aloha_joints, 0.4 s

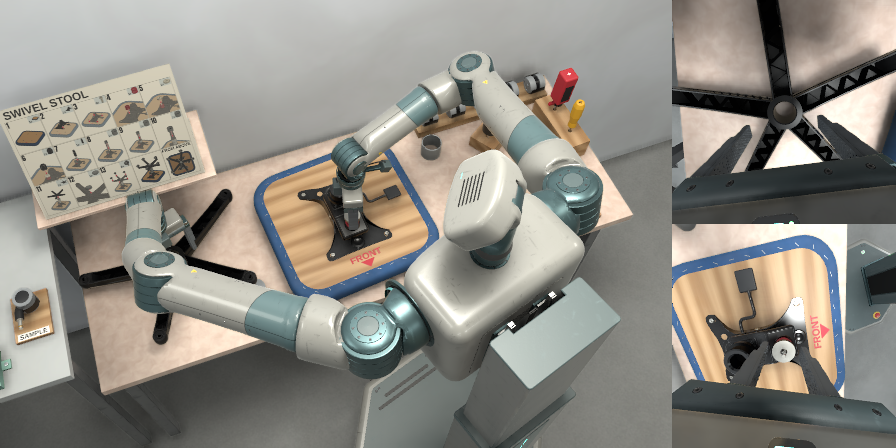R joints 77 20 -99 108 -107 81 32, 505 -22 152, 0 0 -100, -85 52 0, 58. L joints 84 38 -120 60 104 -59 19, 712 419 90, 0 0 -100, 1 -100 0, 122. Torso joints 757. Base. Camera -286 512 1784, 42 -26 -87, -58 -82 -4
[1.467, 0.666, -2.089, 1.039, 1.815, -1.028, 0.335, 0.95, 1.340, 0.346, -1.729, 1.890, -1.860, 1.419, 0.563, 0.45, 0.757, 0.000, 0.000, 0.000]

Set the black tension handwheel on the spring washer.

[1.467, 0.666, -2.089, 1.039, 1.815, -1.028, 0.335, 0.95, 1.352, 0.350, -1.721, 1.902, -1.847, 1.428, 0.566, 0.45, 0.757, 0.000, 0.000, 0.001]
